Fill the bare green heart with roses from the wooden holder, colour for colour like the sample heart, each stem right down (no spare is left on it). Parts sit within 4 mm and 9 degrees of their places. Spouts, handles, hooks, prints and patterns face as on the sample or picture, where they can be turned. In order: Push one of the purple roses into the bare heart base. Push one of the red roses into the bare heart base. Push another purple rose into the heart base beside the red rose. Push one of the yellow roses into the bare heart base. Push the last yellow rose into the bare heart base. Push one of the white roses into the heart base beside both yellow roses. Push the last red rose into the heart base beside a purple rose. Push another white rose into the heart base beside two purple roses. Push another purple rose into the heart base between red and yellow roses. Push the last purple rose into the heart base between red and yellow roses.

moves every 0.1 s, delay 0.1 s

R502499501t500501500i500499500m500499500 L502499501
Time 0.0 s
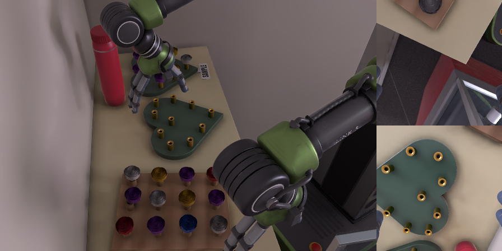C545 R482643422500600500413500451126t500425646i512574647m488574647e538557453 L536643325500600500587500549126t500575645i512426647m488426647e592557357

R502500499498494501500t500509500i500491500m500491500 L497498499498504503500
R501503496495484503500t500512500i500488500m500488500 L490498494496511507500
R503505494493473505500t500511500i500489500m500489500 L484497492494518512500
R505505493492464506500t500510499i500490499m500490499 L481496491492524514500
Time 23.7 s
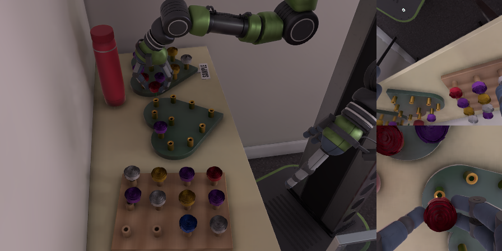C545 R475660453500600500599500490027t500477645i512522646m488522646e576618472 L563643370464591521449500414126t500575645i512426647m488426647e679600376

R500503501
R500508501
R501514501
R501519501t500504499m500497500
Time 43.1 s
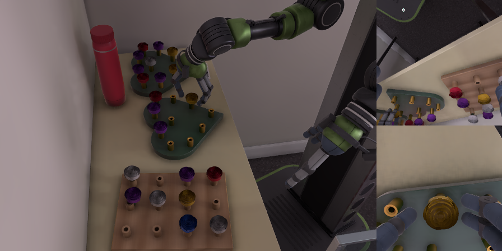C545 R503668451500600500590500456050t500465645i512533646m488533646e595613484 L563643370463591521449500414126t500575645i512426647m488426647e679600376

R499465474
R498472457
R497482444
R497492436
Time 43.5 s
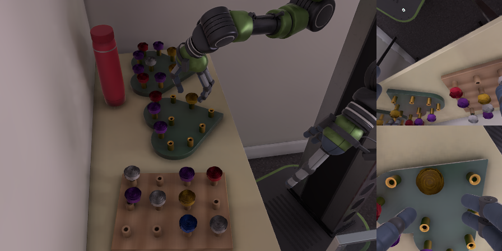C545 R503657441500600500590500456051t500465646i512533646m488533647e589615484 L564643370463591521449500414126t500575645i512426647m488426647e679600376

R497496433
R498499433
R498500433
R498500434
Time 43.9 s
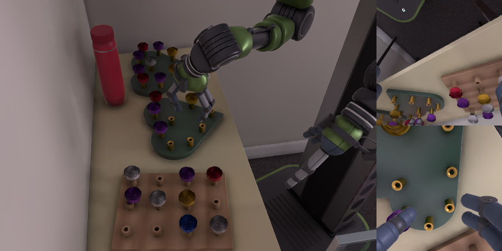C545 R502656418500600501590501456051t500465646i512533646m488533647e574618476 L563643370464591521449500414126t500575645i512426647m488426647e679600376

R498499433
R498499433
R497499434
R497500434
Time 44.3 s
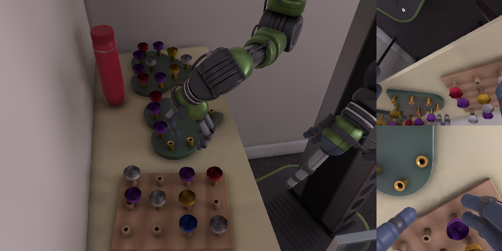C545 R501656394500600501590500456051t500465646i512533646m488533647e563617460 L563643370464591521449500414126t500575645i512426647m488426647e679600376

R497501435
R498506437
R498512443
R499517459
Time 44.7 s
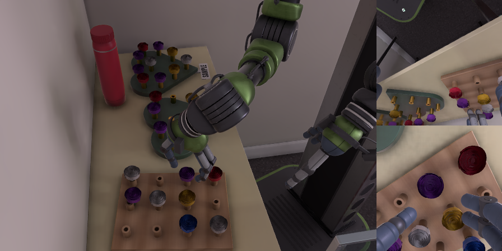C545 R500657371500600501590500456051t500465646i512533646m488533647e555613442 L563643370464591521449500414126t500575645i512426647m488426647e679600376

R500519476
R501514490
hold
hold
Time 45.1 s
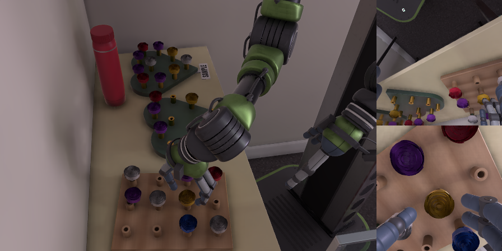C545 R500663362500600500590500456051t500465646i512533646m488533647e552608433 L563643370464591521449500414126t500575645i512426647m488426647e679600376

hold
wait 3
R500499502
hold
hold
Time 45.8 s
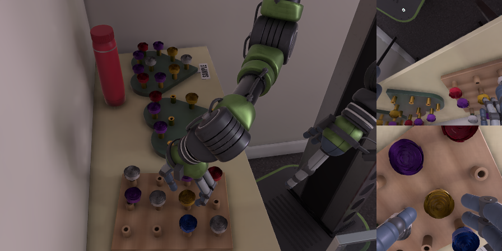C545 R500664362500600500590500456051t500465646i512533646m488533647e552608433 L563643370464591521449500414126t500575645i512426647m488426647e679600376

hold
R501506501t500505500i500496501m500495500
R501513502t500512500i500488501m500488500
R501516502t500512500i500488500m500487500
R501514501t500503499i500498499m500498499
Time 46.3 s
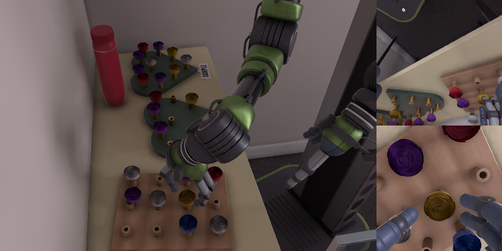C545 R500665362500600500590500456043t500470646i512530647m488529647e552609433 L563643370464591521449500414126t500575645i512426647m488426647e679600376

R501509501t500506498i500496498m500495498
Rt500506498i500496499
hold
R500498501m500496500
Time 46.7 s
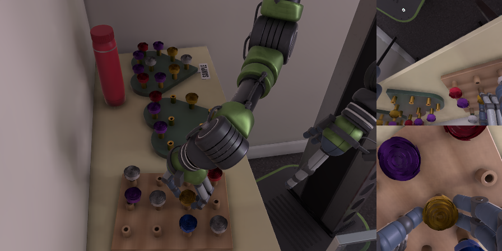C545 R500669362500600500590500456030t500476645i512523646m488523646e552609433 L563643370464591521449500414126t500575645i512426647m488426647e679600376

R500490501
R501479502
R502467508500499500500i500496499m500496499
R504461517500498500500
